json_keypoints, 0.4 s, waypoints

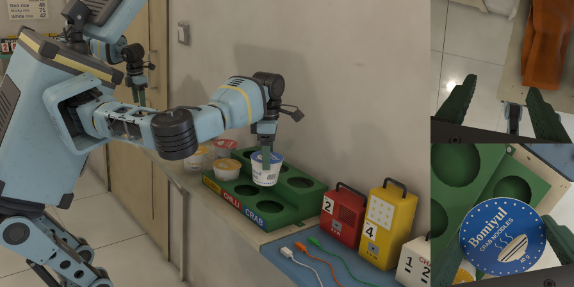R 469 -534 178, 6 -6 -100, -68 -73 0, 89. L 426 269 123, 11 1 -99, 1 -100 0, 60. Base. Camera -281 -1426 692, 50 78 -38, 85 -53 3
{"right": {"points": [461.8, -526.8, 297.6, 506.2, -494.0, 177.9, 432.1, -573.8, 178.1]}, "left": {"points": [413.7, 268.8, 242.2, 426.8, 229.6, 122.7, 426.1, 309.4, 123.0]}, "base": [0.0, 0.0, 0.000]}

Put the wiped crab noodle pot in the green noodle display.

{"right": {"points": [461.1, -558.1, 247.2, 498.5, -520.3, 127.2, 439.7, -608.9, 128.1]}, "left": {"points": [414.1, 269.7, 242.4, 427.1, 229.8, 123.1, 426.3, 309.6, 123.0]}, "base": [0.0, 0.1, 0.000]}
